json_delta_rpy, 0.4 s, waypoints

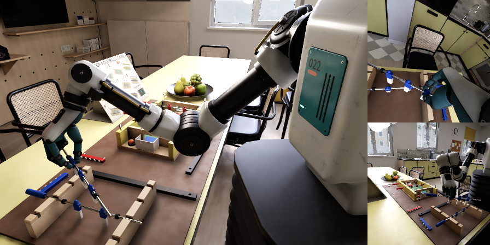R 556 -216 917, -15 6 -99, 78 62 -8, 6, tips 15 35 124, 24 56 126, 6 56 125, -10 43 56, -22 41 51. Base. Camera 292 312 1286, -5 -89 -45, -100 5 0

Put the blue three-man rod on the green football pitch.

{"arm": {"position": {"x": -18.3, "y": -61.6, "z": 46.8}, "rotation": {"roll": -4.4, "pitch": -2.2, "yaw": -19.1}, "grip": 0.00, "thumb": {"thumb_x": 2.0, "thumb_y": 15.9, "thumb_z": -5.6}, "index": {"index_x": -1.8, "index_y": -8.8, "index_z": -3.1}, "middle": {"middle_x": -0.7, "middle_y": -8.6, "middle_z": -3.9}, "ring": {"ring_x": -0.2, "ring_y": 0.4, "ring_z": -0.2}, "little": {"little_x": 0.4, "little_y": 0.0, "little_z": 0.0}}, "base": {"forward": 0.2, "left": 0.3, "turn_left": 0.0}}
